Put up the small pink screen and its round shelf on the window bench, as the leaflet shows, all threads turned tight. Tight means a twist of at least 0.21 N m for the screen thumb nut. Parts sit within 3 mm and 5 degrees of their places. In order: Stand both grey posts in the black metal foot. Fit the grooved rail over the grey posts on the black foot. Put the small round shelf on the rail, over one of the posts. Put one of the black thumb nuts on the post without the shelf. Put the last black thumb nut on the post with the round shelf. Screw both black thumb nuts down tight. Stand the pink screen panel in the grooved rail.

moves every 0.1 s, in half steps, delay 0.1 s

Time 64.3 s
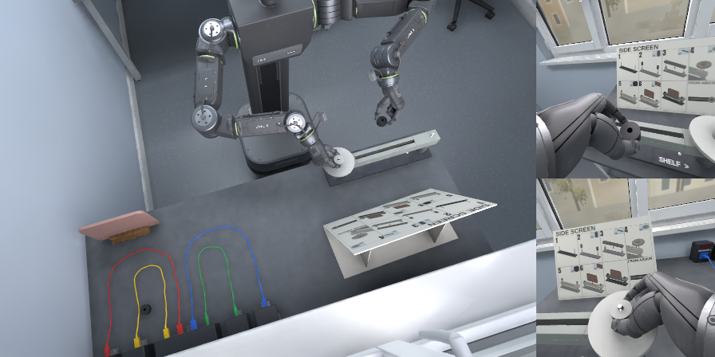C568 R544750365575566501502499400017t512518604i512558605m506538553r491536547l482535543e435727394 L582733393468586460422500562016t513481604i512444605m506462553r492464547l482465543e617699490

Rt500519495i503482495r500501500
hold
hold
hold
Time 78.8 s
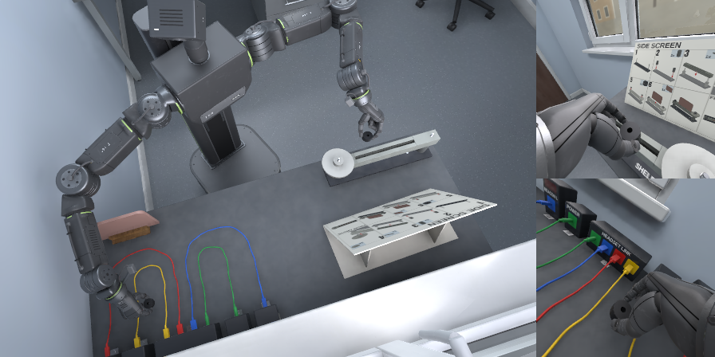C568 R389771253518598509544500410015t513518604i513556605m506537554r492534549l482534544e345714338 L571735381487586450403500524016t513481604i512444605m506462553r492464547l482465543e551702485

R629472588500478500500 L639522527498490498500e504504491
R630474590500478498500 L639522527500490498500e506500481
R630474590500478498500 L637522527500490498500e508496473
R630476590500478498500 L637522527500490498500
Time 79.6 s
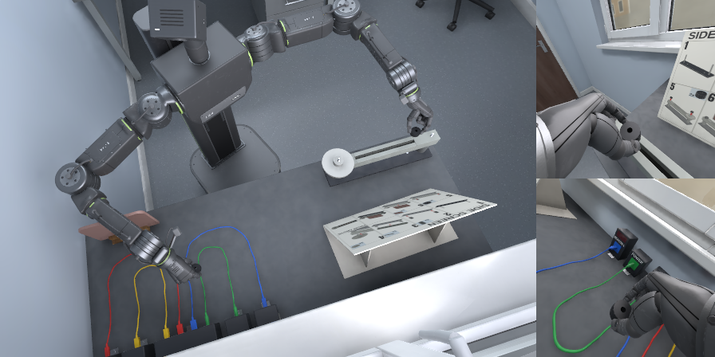C568 R428763280516598513563500422016t513518604i513556605m506538553r492535548l482534544e346713337 L614743388492586449401499515016t513481604i512444605m506462553r492464547l482465543e553703478

R627474588500478500500e562512456 L610526519500492498500
R627474588500478498500e571512453 L583520515500494498500
R626476590502478498500e577512453 L549512510498494498500
R626476590500478498500
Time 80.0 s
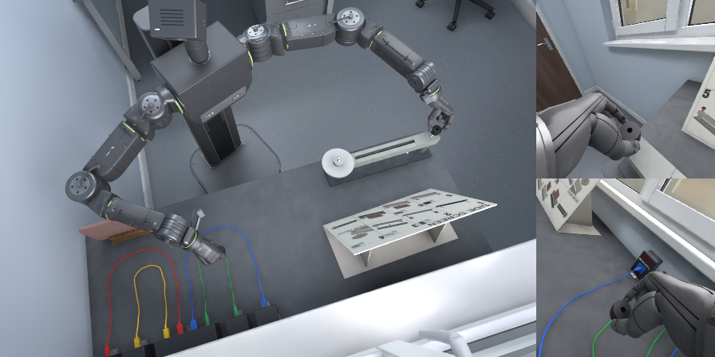C568 R448760293514598514571500430016t513518604i513556605m506538553r492535548l482534544e354715330 L632747391494586449401499511016t513481604i512444605m506462553r492464547l482465543e555705468

R626476590500478500500
R626474590500478500500
R627474588500480500500
R627474588500480498500
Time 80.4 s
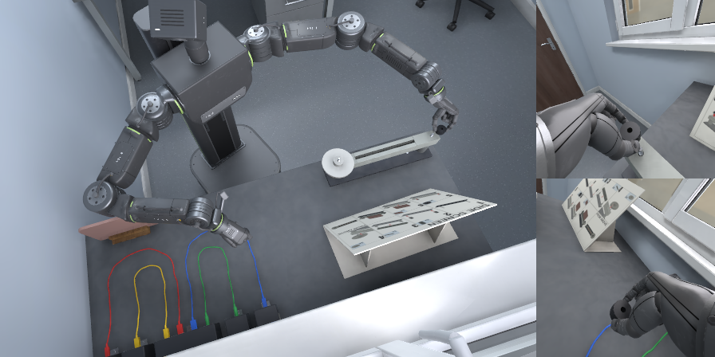C568 R468756307512598516579500439016t513519604i513556605m506538553r492535548l482534544e369717323 L635747392496586448400500509016t513481604i512444605m506462553r492464547l482465543e556706465

R627474588500480498500
R626474590500478498500e628502482
R626474590500478498500e635492489
R624476589500478498500
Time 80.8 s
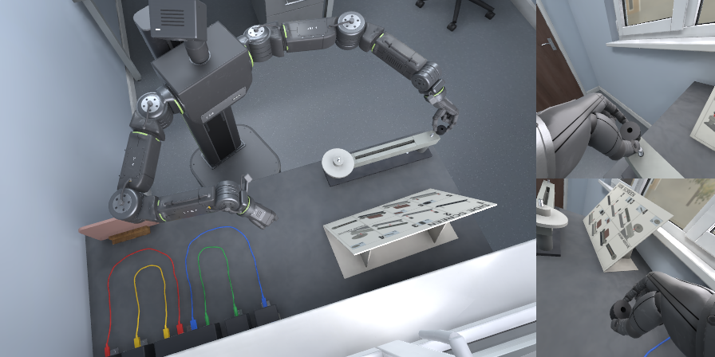C568 R488752320510598518585500448016t513519604i513556605m506538553r492535548l482534544e388719318 L635748392496586448400500509016t513481604i512444605m506462553r492464547l482465543e556706465

R625476587500478498500
R625476587500480500500
R625474587500480500500
R626474590500480498500
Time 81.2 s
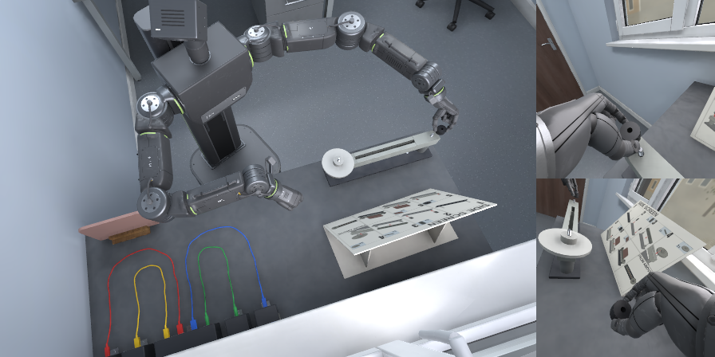C568 R508749334508598519591501459016t513519604i513556605m506538553r492535548l482534544e410717319 L635748392496586448400500509016t513481604i512444605m506462553r492464547l482465543e556706466

R626474590498478498500e635486550
R625476587498478498500e634482561
R625476587498480498500e632480572
R618478582500480498500e621480576
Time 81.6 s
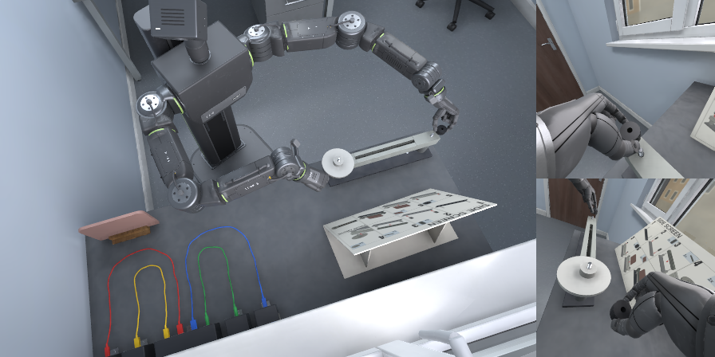C568 R528745348505598520595501469016t513519604i513556605m506538553r492535548l482534544e431715326 L635747392496585448400500509016t513481604i512444605m506462553r492464547l482465543e556705466

R605478573500482498500 Le502502492
R578484555
R546488534
hold
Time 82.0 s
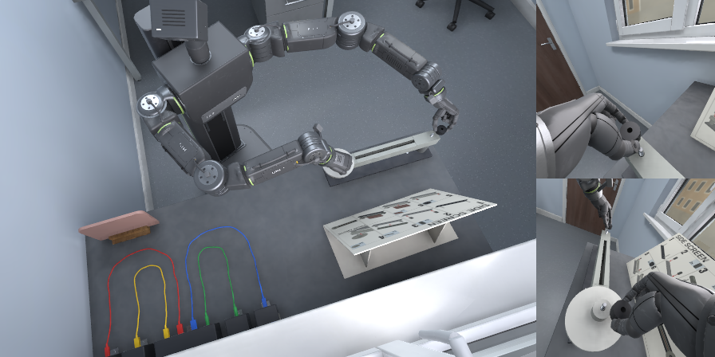C568 R545742360503598520598501479016t513519604i513556605m506538553r492535548l482534544e448711337 L635748392496585448400500509016t513481604i512444605m506462553r492464547l482465543e556706466

R505496503500498498500
hold
R498498500500500498500
hold
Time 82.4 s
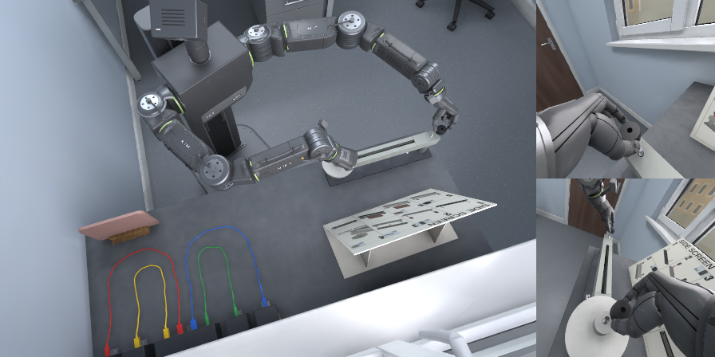C568 R548741362503598520598501480016t513519604i513556605m506538553r492535548l482534544e451711340 L635748392496585448400500509016t513481604i512444605m506462553r492464547l482465543e556706466

hold
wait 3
R496498499
R494498499
L496496499
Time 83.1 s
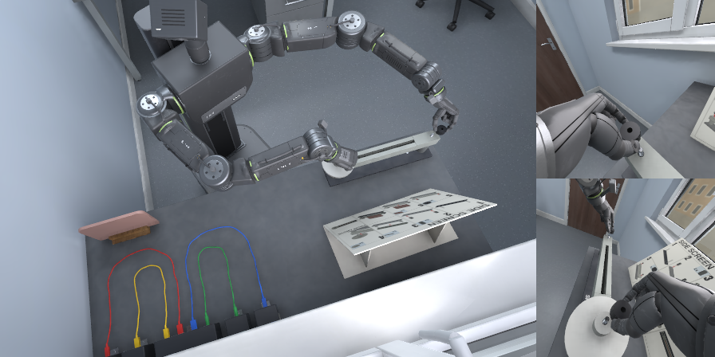C568 R548741362504598520598500480016t513519604i513556605m506538553r492535548l482534544e451711339 L635748392496585448400500509016t513481604i512444605m506462553r492464547l482465543e556706466

hold
R496498499
hold
hold
R495498503 L494498501
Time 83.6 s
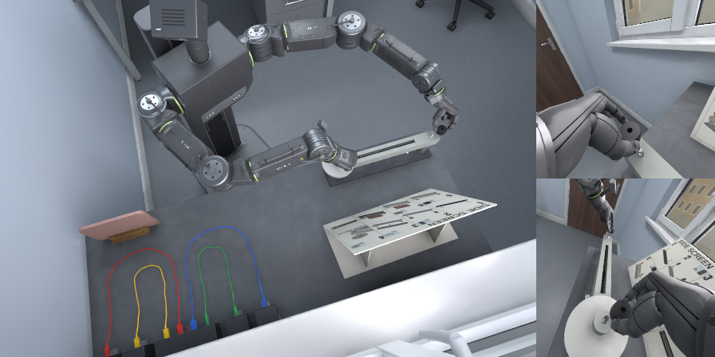C568 R548741361504598520598500480016t513519604i513556605m506538553r492535548l482534544e450711339 L635748392496585448400500509016t513481604i512444605m506462553r492464547l482465543e556706465

R492498507 L490498500
R492500509500500502500 L486500499
R490502510 L484500499
R489502512 L482500498
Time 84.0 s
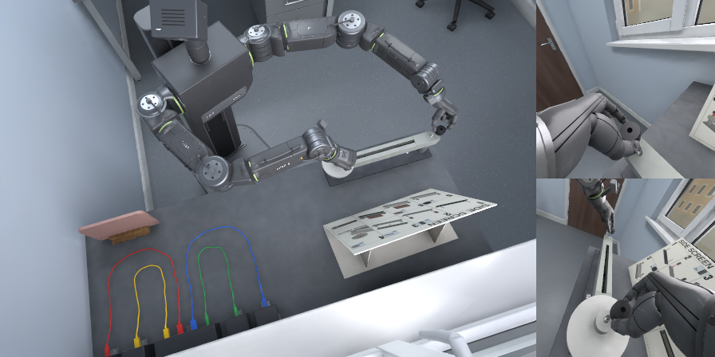C568 R547741362504598520598500480016t513519604i513556605m506538553r492535548l482534544e450711339 L634748391496585448400500509016t513481604i512444605m506462553r492464547l482465543e556705466

R489502512 L482500498
R489502512 L482500498
R489502514 L482500498
R492502511 L482500498
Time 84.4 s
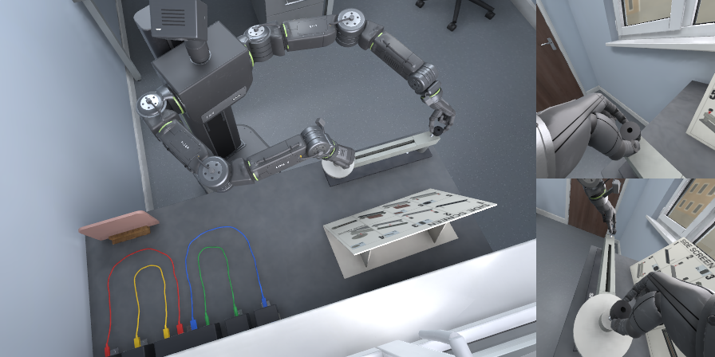C568 R546742364503598520598501480016t513519604i513556605m506538553r492535548l482534544e450711339 L632748391496585448400500509016t513481604i512444605m506462553r492464547l482465543e555705468

R494506507 L482500498
R495510503 L486502497
R496512501 L490504498
R496512501 L494508499
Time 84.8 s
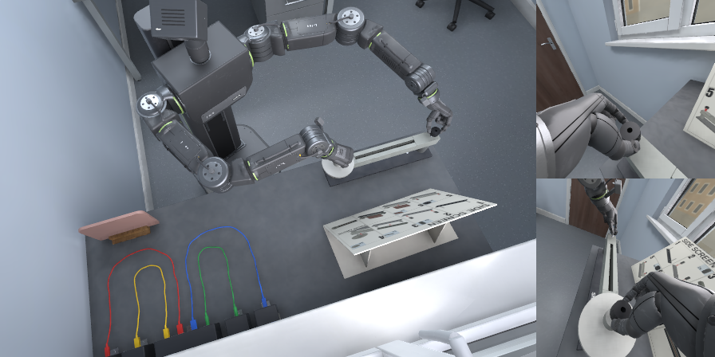C568 R546743365503598520598501480016t513519604i513556605m506538553r492535548l482534544e450712338 L630749391496585448400500509016t513481604i512444605m506462553r492464547l482465543e555705469

R498512502 L494510501
R498510500 L496512501
Rt500514496r499501499l500501499 L496512501
R496502499 L496510501
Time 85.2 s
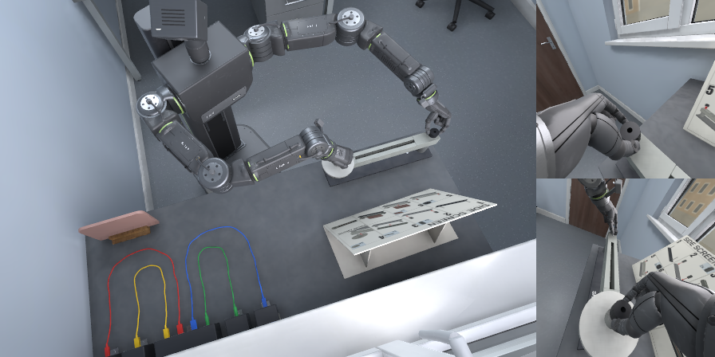C568 R546745365503598520598501480016t513519604i513556605m506538553r492535548l482534544e449713338 L630751391496585448400500509016t513481604i512444605m506462553r492464547l482465543e555706469

hold
hold
L496498501498500498500
hold
